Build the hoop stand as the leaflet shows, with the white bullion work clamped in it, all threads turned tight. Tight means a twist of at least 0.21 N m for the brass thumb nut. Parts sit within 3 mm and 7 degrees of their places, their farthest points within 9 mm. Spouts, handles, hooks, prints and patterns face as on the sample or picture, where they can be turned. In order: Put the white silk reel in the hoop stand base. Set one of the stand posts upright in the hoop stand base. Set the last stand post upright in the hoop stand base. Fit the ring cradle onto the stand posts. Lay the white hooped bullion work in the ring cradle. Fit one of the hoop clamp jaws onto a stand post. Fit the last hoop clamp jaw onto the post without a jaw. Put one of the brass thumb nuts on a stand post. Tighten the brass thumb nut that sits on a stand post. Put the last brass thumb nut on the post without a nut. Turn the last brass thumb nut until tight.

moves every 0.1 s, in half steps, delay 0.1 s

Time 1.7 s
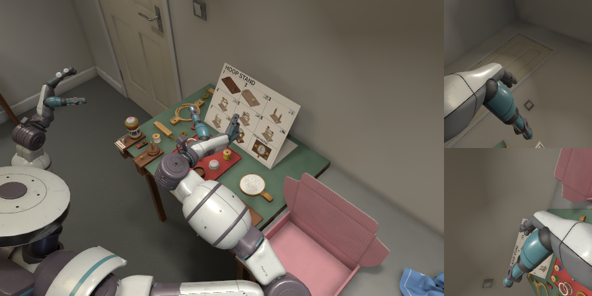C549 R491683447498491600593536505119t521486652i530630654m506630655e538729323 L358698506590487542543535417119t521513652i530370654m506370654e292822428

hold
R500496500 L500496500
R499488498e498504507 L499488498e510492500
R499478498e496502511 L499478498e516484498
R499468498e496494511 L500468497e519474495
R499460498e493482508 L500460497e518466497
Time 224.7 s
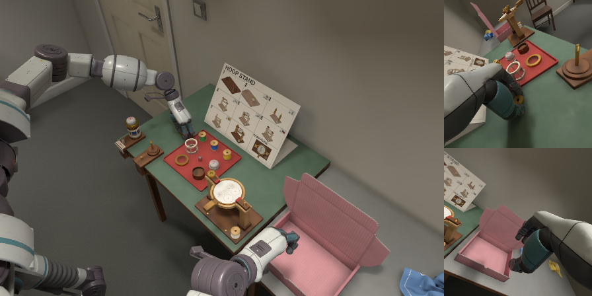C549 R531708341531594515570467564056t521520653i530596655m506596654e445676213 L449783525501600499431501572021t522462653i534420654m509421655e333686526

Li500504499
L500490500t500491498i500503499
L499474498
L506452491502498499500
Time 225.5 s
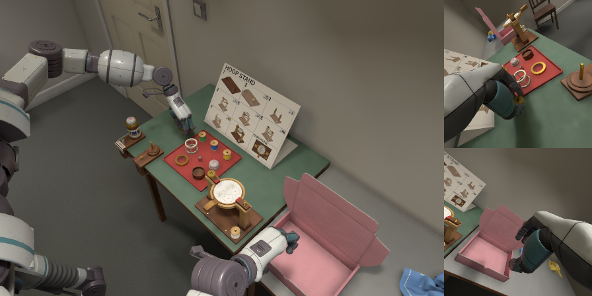C549 R531708341531594515570467564056t521520653i530596655m506596654e445676213 L451771521503600503428501570021t522463654i534421655m509421655e329682527

L543438414511484479500
L547444409512484476500e487478502
L548448408511484474500
L549452405507484472500
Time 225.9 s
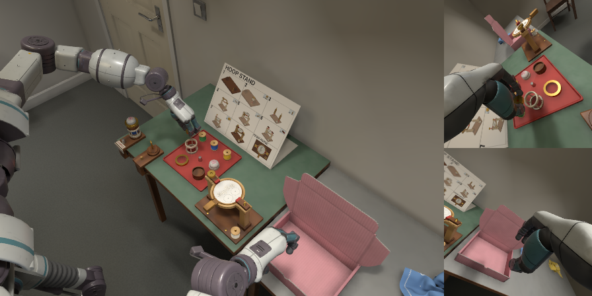C549 R531708341531594515570467564056t521520653i530596655m506596654e445676213 L462757503518597513421506561021t522462653i533421655m509422655e325676527

L549456405502486473500
L550460404499486476500
L551462406494486479500
L553466404492486483500
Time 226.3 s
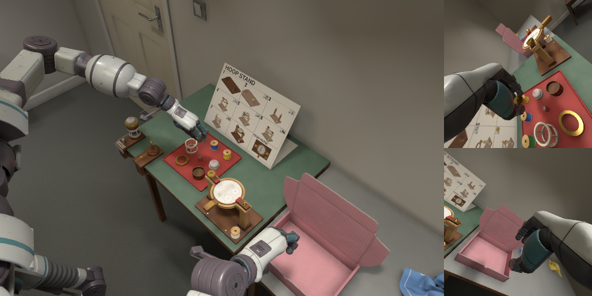C549 R531708341531594515570467564056t521520653i530596655m506596654e445676213 L472748484533593518417519552021t522462653i533421655m509422655e330681527

L554466406490486487500
L556468405487486492500
L556468405485486497500e580548487
L559470405484486502500e595544483
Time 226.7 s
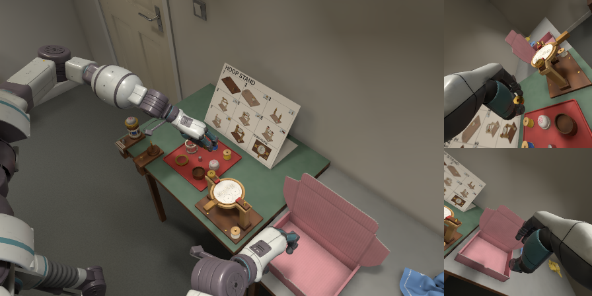C549 R531708341531594515570467564056t521520653i530596655m506596654e445676213 L481742467537592514415528544021t522462653i533421655m509422655e339688526

L559472402483488508500e606542477
L561474401484486515500e617540469
L561474401485486517500e625532463
L562476403487484520500e633524454
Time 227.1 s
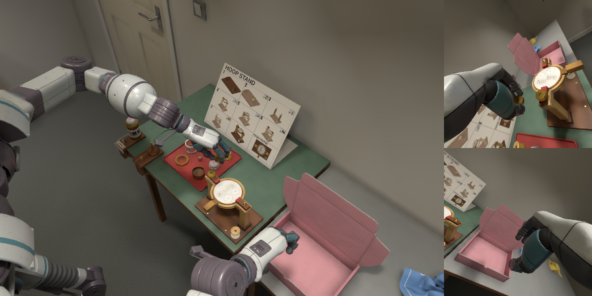C549 R531708341531594515570467564056t521520653i530596655m506596654e445676213 L492737447531595507409528532021t522462653i533421655m509422655e360697521

L561484401488486524500e637520446
L563482402491484524500e640512436
L563488402493484523500e637506429
L557498406496486521500e623504427
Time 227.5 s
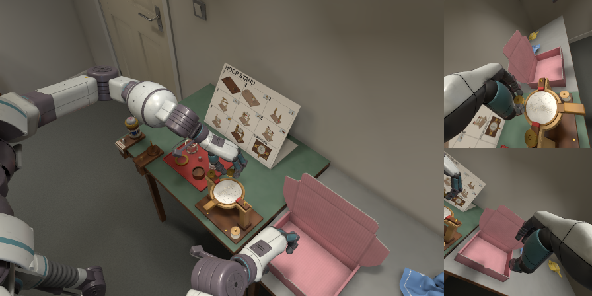C549 R531708341531594515570467564056t521520653i530596655m506596654e445676213 L506732425513599501403513518021t522462653i533421655m509422655e394701506

L550504414496488518500e605504430
L539514433500492513500
L528526454500496507500
L516524475500498503500
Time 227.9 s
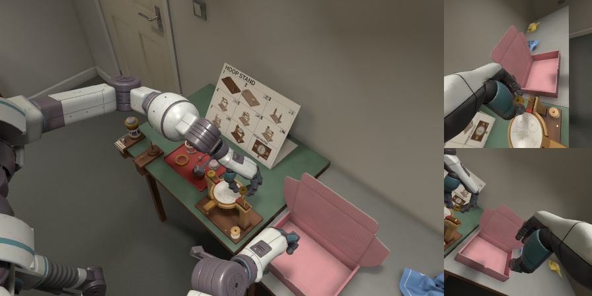C549 R531708341531594515570467564056t521520653i530596655m506596654e445676213 L514734410502600499401502511021t522462653i533421655m509422655e408702496

L506514491
hold
Lt499491498
hold
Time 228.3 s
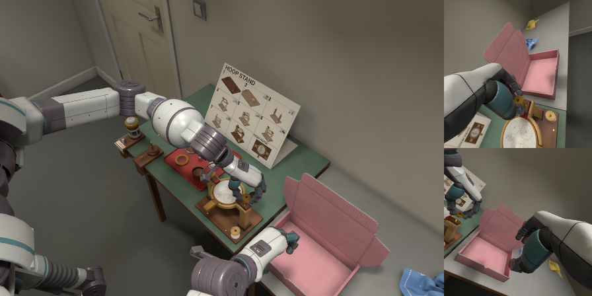C549 R531708341531594515570467564056t521520653i530596655m506596654e445676213 L516737407500600499401501510021t522462653i533421655m509422655e411704493

hold
L498504497502502499500
L495508496
L494510495500504500500
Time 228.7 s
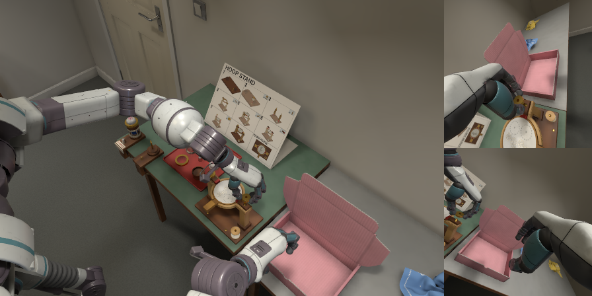C549 R531708341531594515570467564056t521520653i530596655m506596654e445676213 L516737406501600499401501511021t521463653i533421655m509422655e411704493

L495508496500504500500
L496508498
L499510498
L500510500
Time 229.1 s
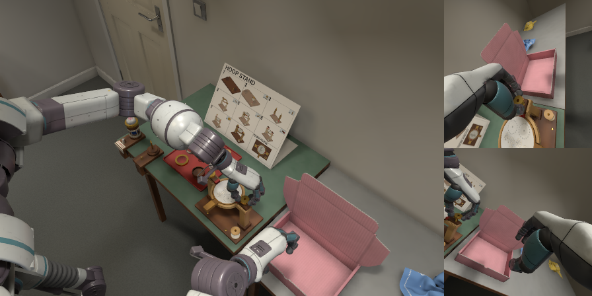C549 R531708341531594515570467564056t521520653i530596655m506596654e445676213 L515739406501600499401501513021t521463653i533421655m509422655e410705493

L500508500
L500506500
L500508500
L500508500
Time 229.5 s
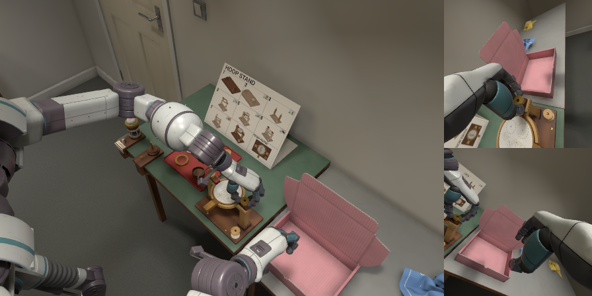C549 R531708341531594515570467564056t521520653i530596655m506596654e445676213 L515741406501600499401501513021t521463653i533421655m509422655e410706493

L501508502
L501508502
L500508500
hold
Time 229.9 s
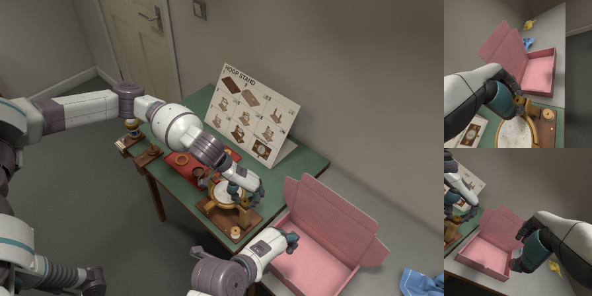C549 R531708341531594515570467564056t521520653i530596655m506596654e445676213 L515742406501600499401501513021t521463653i533421654m509422655e409707493

L500500500
hold
L500500500
hold
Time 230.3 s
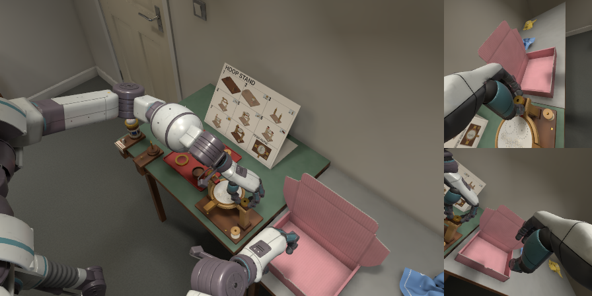C549 R531708341531594515570467564056t521520653i530596655m506596654e445676213 L515742406501600499401501513021t521463653i533421654m509422655e409707493

hold
hold
L500500500500520500500
L500500500500540500500t501492498m500505498
L500500503498562501500e491464524
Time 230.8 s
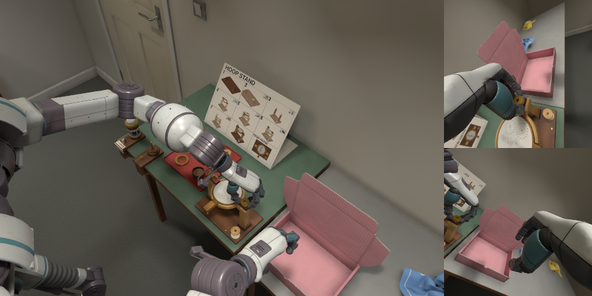C549 R531708341531594515570467564056t521520653i530596655m506596654e445676213 L515742406501600500402501521021t521463653i533421654m509422655e409705494

L501500504498576501500i500503499
L502500503498582501500t499492498
L503502500498582501500
L503500500497582502500
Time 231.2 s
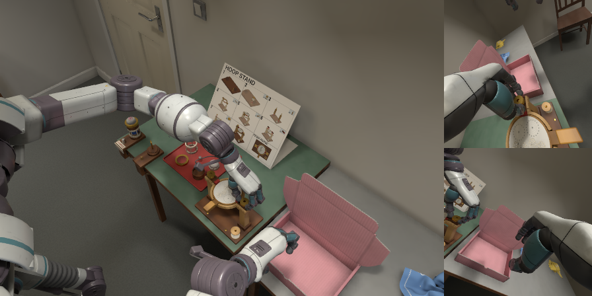C549 R531708341531594515570467564056t521520653i530596655m506596654e445676213 L515742406501600500421500561021t522463653i534421654m509422654e409700497

L504500502497584502500e537492472
L503500500498586501500t499491498i499504499
L503500500498592501500
L503500500500598503500
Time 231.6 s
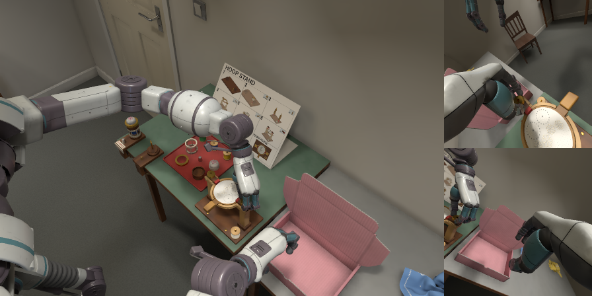C549 R531708341531594515570467564056t521520653i530596655m506596654e445676213 L515742406500600499474501596021t522463653i534421654m509422654e418699489

L503500500500602503500e581478421
L502500499500602503500e582458420
L502500499501602502500
L502500499501600502500e576448412
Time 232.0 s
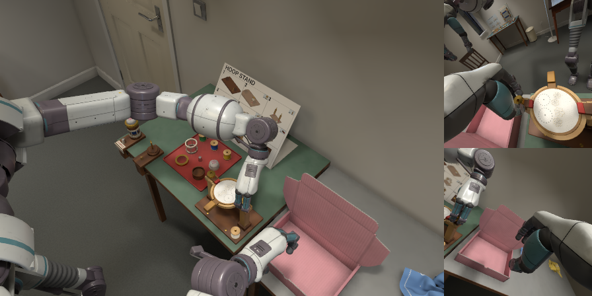C549 R531708341531594515570467564056t521520653i530596655m506596654e445676213 L515742407499600499533501594021t522463653i533421654m509422654e429695478

L500500497502586503500e563442424
L502498499504566502500e546442445
L500500500503540500500
hold
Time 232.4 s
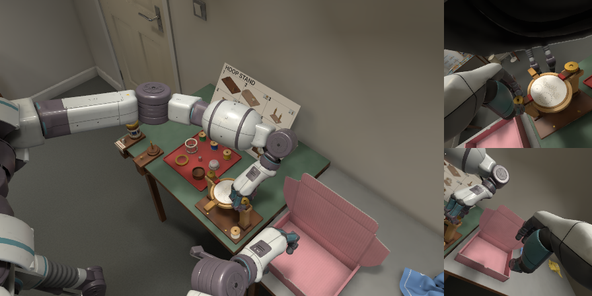C549 R531708341531594515570467564056t521520653i530596655m506596654e445676213 L516742406499600500580501560021t522463653i533421654m509422654e441685464

L500500503
L501500502501500502500
L500500500
hold
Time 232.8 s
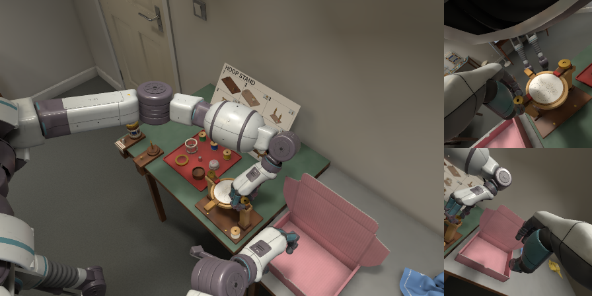C549 R531708341531594515570467564056t521520653i530596655m506596654e445676213 L516742407499600500584501554021t521463653i533421654m509422654e442683462

Lt500495499i500502499m500503499
L500500500500502500500t500499500i500501500m500501500
L500500500500496500500t500501500i500499500m500499500e499494506
L500500500500478500500e489498521
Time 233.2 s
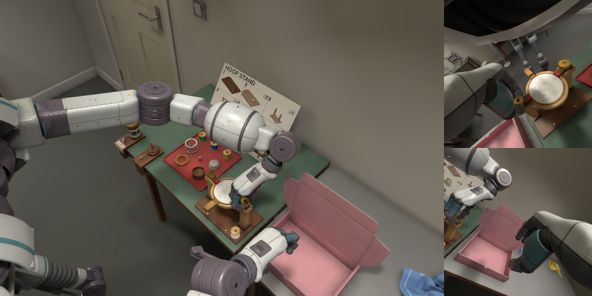C549 R531708341531594515570467564056t521520653i530596655m506596654e445676213 L516742407498600501585501553022t522464654i534421654m509422655e443683462

L498500501500452500500t500501500i500499500m500499500
L500500503500426500500t500501500i500498500m500499500
L498500504499408498500t500504500i500496500m500496500e438522587
L498498504499398498500t500505499i500495500m500494499
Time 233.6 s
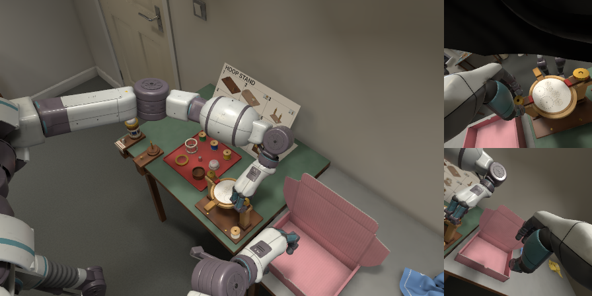C549 R531708341531594515570467564056t521520653i530596655m506596654e445676213 L516743406498600501559500581026t521466654i534419654m509420655e438685469

L498496501499398498500t500504499i500497500e423512597
L497500500498398497500t500501500i500499500m500498500
L500496500498402497500e425498583
L500496500498408497500
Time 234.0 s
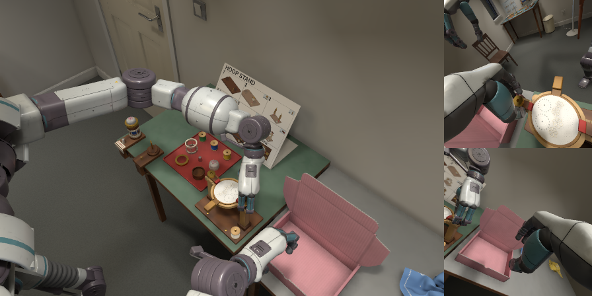C549 R531708341531594515570467564056t521520653i530596655m506596654e445676213 L515742407498600501485499599034t521470653i534415654m509415654e421687491

L500496500498416497500
L499500498498420497500e457478546
L499498498498424497500e464496532
L498498497498424497500e468538514
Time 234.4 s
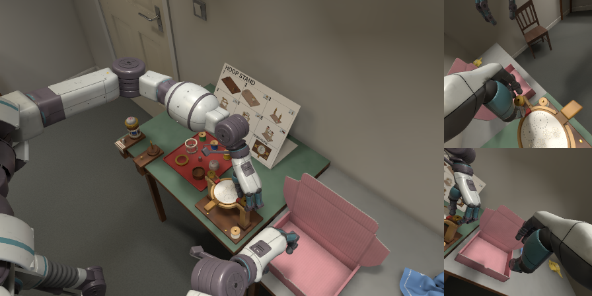C549 R531708341531594515570467564056t521520653i530596655m506596654e445676213 L516742407499600500440500580033t521469654i534415654m509415654e415684498

L498500497500422497500e472582496
L500500497500418497500e480606477
L502502499500412497500e496594465
L502500499502406499500
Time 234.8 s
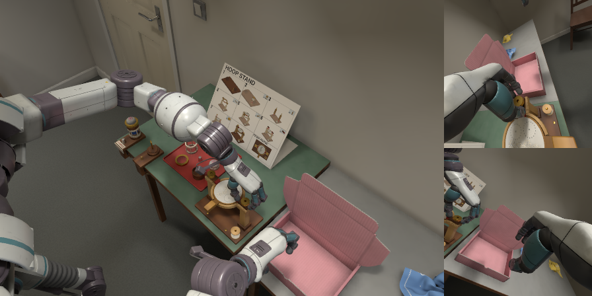C549 R531708341531594515570467564056t521520653i530596655m506596654e445676213 L515742406500600498407501537033t521469654i534415654m509415654e409696498

L502498499503402498500
L502498496503400498500t500498500
L500500497503410498500t500495500i500503500m500504500e550526437
L502500499504428499500t500494500i500504500m500505500
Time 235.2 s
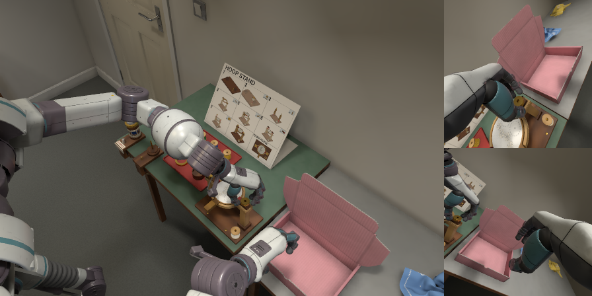C549 R531708341531594515570467564056t521520653i530596655m506596654e445676213 L515742406501600498404501472032t521468654i534415654m509415654e414707489

L501500502504454499500t500494500i500504500m500505500
L500500500503478500500i500504500m500505500
L500500500503504500500t500499499i500499500m500501500
L500500500503530500500t501494498i500501500m500502499
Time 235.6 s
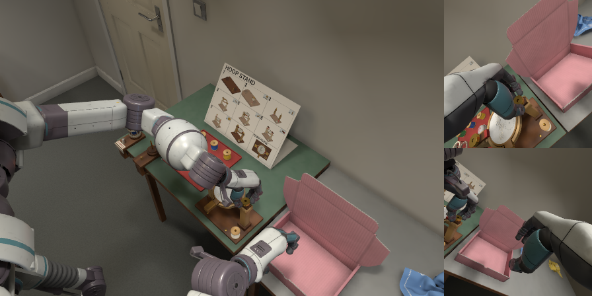C549 R531708341531594515570467564056t521520653i530596655m506596654e445676213 L516742406502600500414501448023t521464654i534420655m509420655e420710481

L500500503501558502500t501488497i499504499m500504498e468478547
L500500503498582501500t501486496i499506498m500506497
L500498503497596500500
L500498503497598500500t500487496i499506498m500507497e457468556
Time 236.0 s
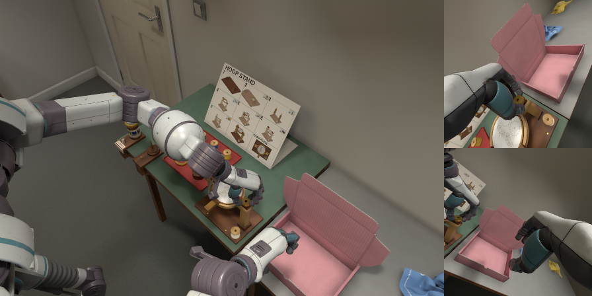C549 R531708341531594515570467564056t521520653i530596655m506596654e445676213 L515742406501600501401501487021t522462653i533420654m509421654e415706488

L500498503497594500500t500487497
L501498502496588501500e485452534
L503498500496584501500
L504496502496582501500
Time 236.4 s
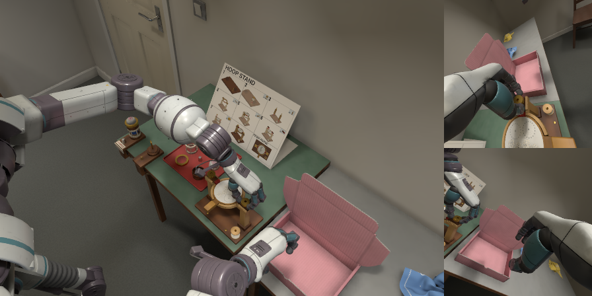C549 R531708341531594515570467564056t521520653i530596655m506596654e445676213 L515742406500600500413500549021t522461653i533420654m509421654e409699497

L501498502496582501500
L501498502496582501500
L503498500498586501500
L503498498498590501500
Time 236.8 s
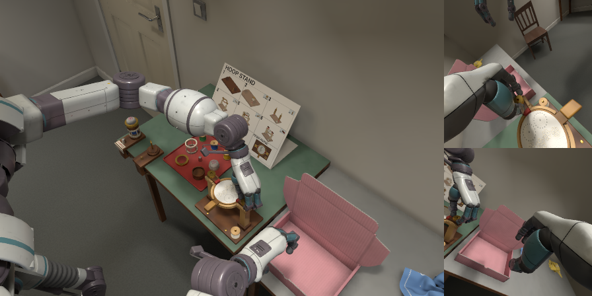C549 R531708341531594515570467564056t521520653i530596655m506596654e445676213 L515742407500600499459501591021t522461653i533420654m509421654e414697493

L503498498498596501500e567492436
L502498499500600503500
L502498499500602503500e581472418
L500498497500602503500e582460413
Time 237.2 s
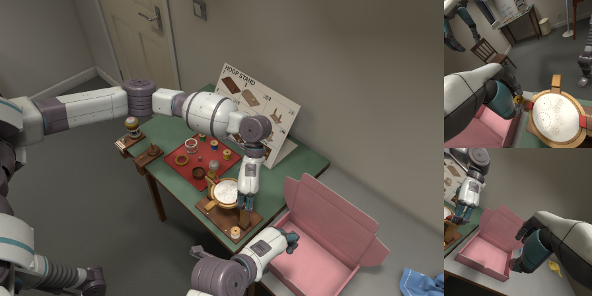C549 R531708341531594515570467564056t521520653i530596655m506596654e445676213 L516742407500600499516501599021t522461653i533420654m509421654e424696484

L500496497501602502500t499487496i500506499m500506498
L500496497501596502500e569454412
L500498497502580503500e555448430
L502496499502556503500e540442454
